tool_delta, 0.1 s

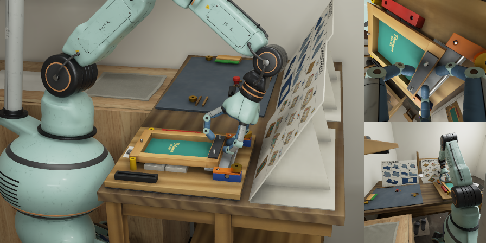R 77 711 1369, -47 88 -2, 85 45 -27, 45, tips 0 -31 133, 26 15 133, -26 15 133. Base. Camera 766, -1 42 91, 100 3 0

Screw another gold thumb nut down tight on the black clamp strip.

R500500499500500500501t500499500i501500500m499500500 B500500500
